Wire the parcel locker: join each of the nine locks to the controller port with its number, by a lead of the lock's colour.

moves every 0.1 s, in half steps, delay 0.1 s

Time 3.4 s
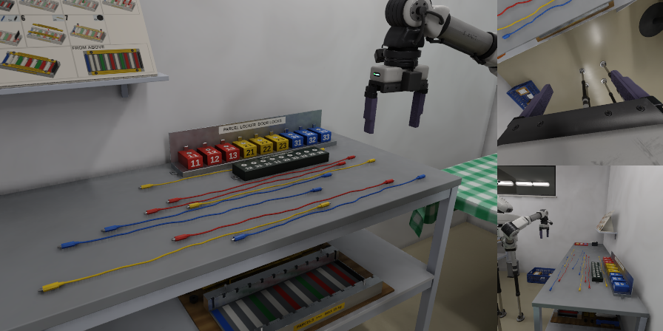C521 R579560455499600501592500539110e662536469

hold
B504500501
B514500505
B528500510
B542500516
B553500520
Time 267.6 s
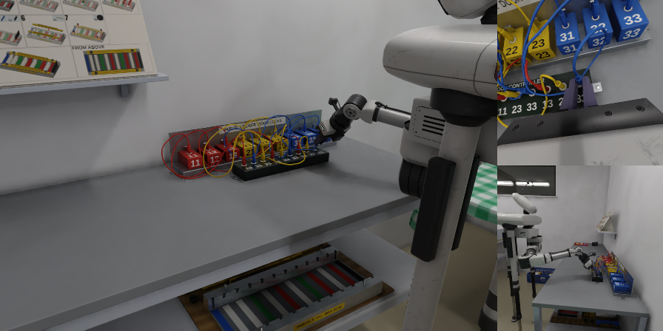C521 R566614601463570560585500553011e660586512

R475504523
R474500525
R478500518
R496500498
R513498479
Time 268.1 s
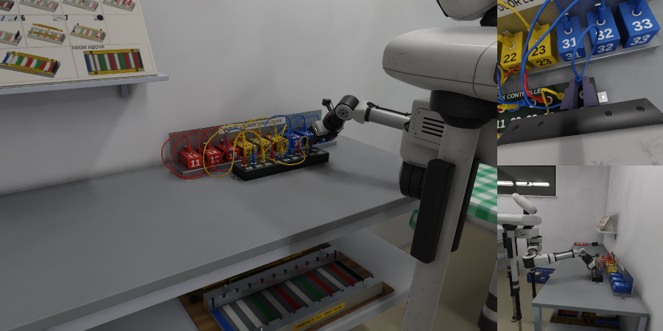C521 R561615606463571560585500553011e655586516

R523498472
R518498475
R510500485e512496489
Re504494496
hold
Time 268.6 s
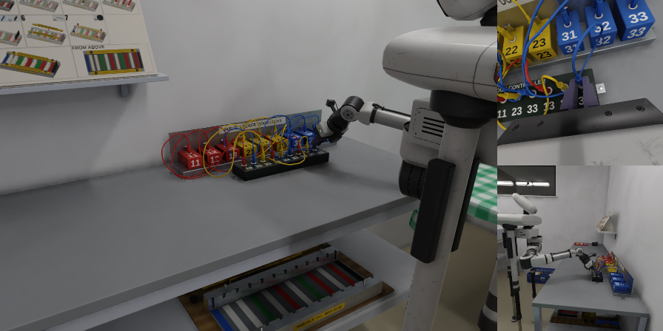C521 R565614601463570561585500553011e659586512

hold
hold
hold
R501490504501502501500
R501484513501502504500
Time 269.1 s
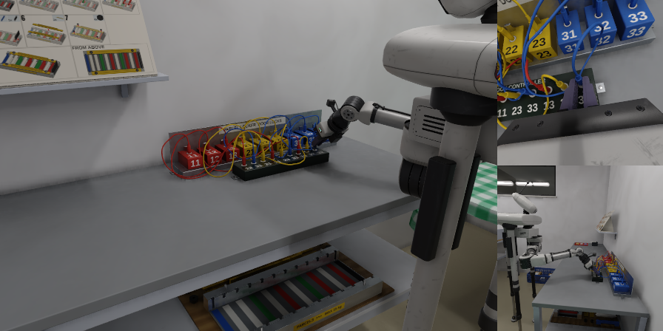C521 R565614601463570561585500552011e659586512

R500492517
R500508514501500501500
R504514502
R510510485
R518504472
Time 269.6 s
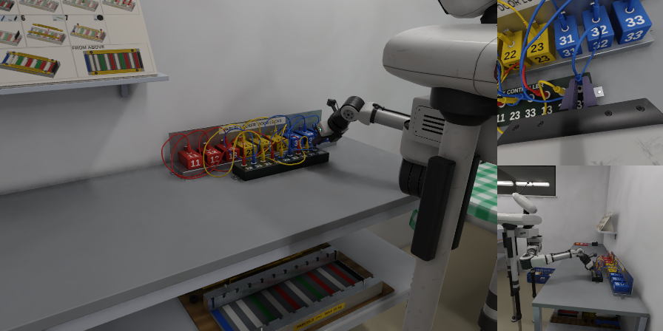C521 R566614602462569562586500552011e659588512

R521502467e525500477
R519500468e526496475
R512500475
R499498496
R483500517
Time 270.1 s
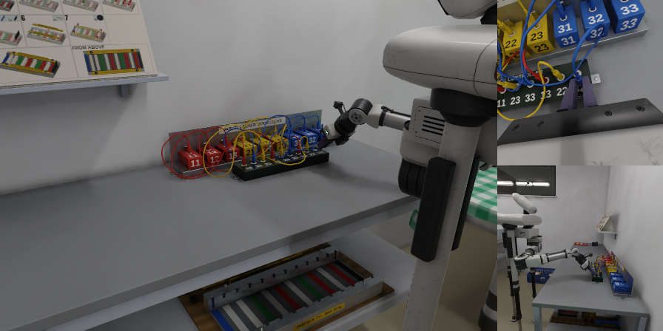C521 R569614596462569562586500552011e664588507

R477500528
R480498525
R487498515
R494498506
hold
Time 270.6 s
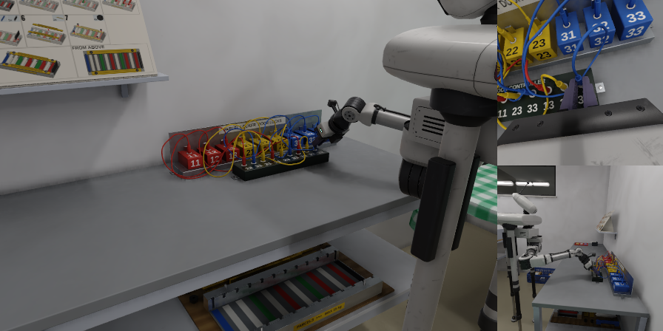C521 R565614601462569562586501552011e660588512

hold
hold
R499502501501498501500
R499504501504498502500
R499508501
R499514499
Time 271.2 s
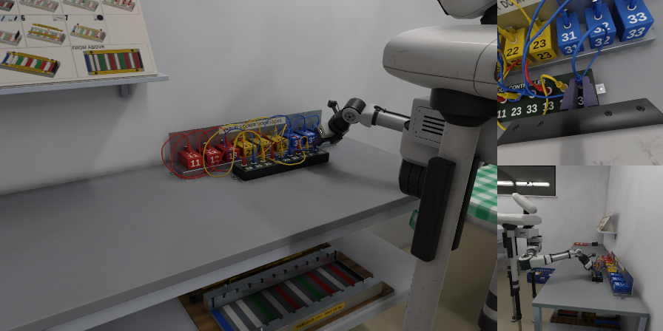C521 R565615601461568563585500553011e660589511

R500520500e503504497
R500524500500500500500
R500528500
R499532501
R499532501
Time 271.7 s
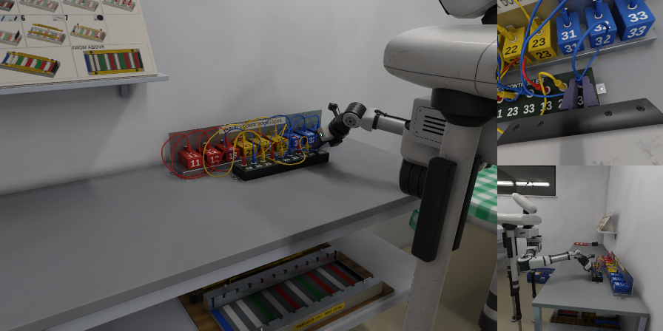C521 R565616601460565565585500553011e661591510

R499530501
R499522501
R499514501
R499508501
R499502501
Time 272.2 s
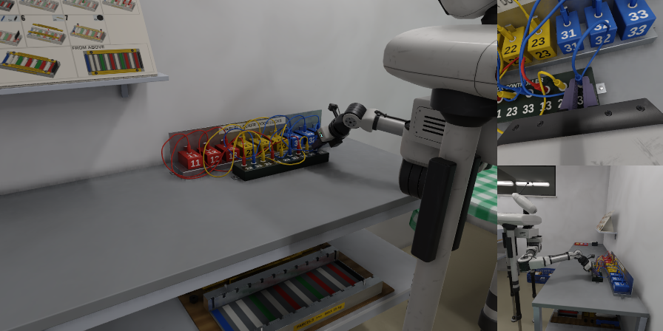C521 R565617601461566564585500553011e661590511

R499500501
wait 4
R500500500500500500510
R501500499500500500507
hold
R500498500
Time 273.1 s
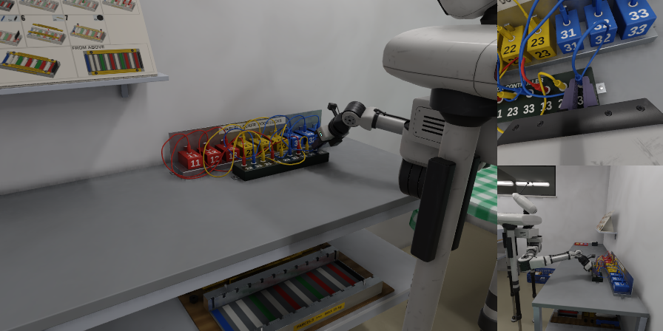C521 R565617601461567563585500553011e660590511

R498488504
R497476508
R496472510
R494474508e496476507
R496482504e496484504
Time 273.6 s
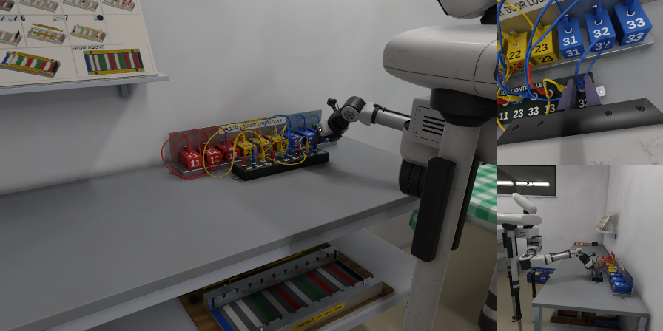C521 R564612602461567563585500553018e659587513

R499492501e499494501
hold
hold
hold
R500500500500500500482
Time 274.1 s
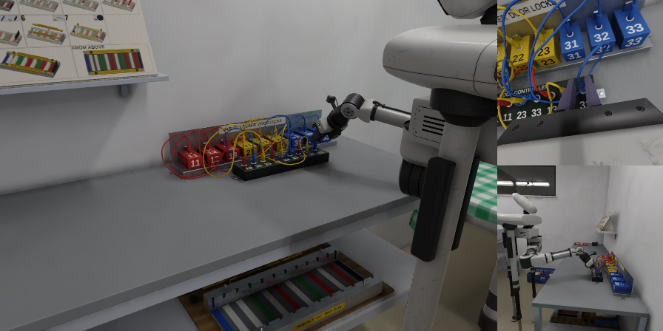C521 R564611603461567563585500553018e659586513

hold
hold
hold
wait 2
R500504500
R500512500
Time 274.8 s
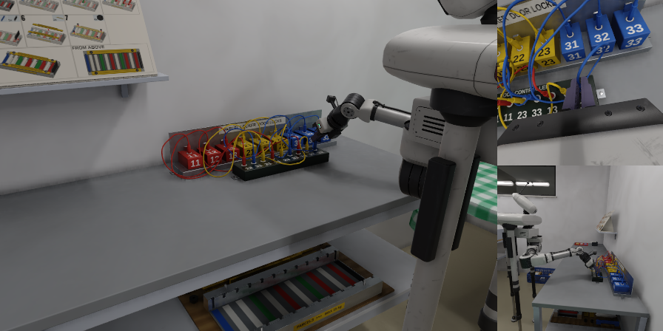C521 R564610603461567563585500553006e659586513

R500520500
R500530500
R501538501
hold
hold
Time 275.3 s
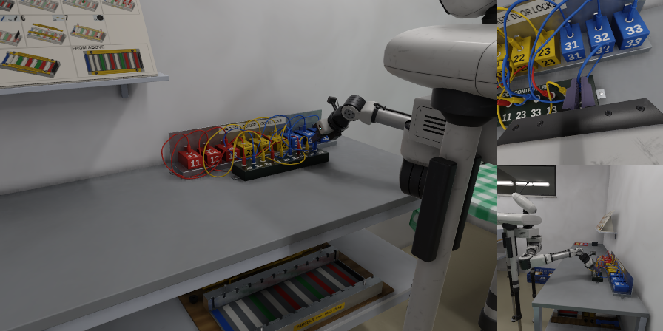C521 R564611602460565565585500553006e659588512

R497528503
R497520503
R497512503
R497504503
hold
